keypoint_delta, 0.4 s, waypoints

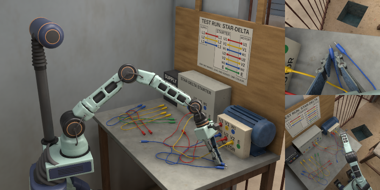R 351 924 1406, 40 87 -29, -60 0 -80, 12. Base. Camera 949, 0 38 92, 100 1 0

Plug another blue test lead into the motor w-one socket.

R489425495495506546526506558 B500500500
